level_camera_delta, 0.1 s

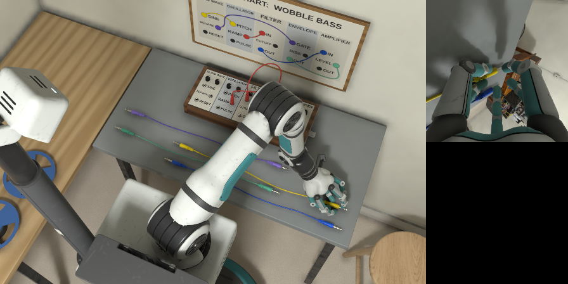R 351 1518 591, 59 70 -40, 14 -58 -81, 40, tips 0 -27 146, 28 -9 147, 17 23 147, -17 23 146, -27 -8 146. Base. Camera 2347, -3 88 48, 100 3 0

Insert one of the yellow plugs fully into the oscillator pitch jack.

R499502500500500500501t500499501i499500500m500499500r500500501l499499500 B500500500
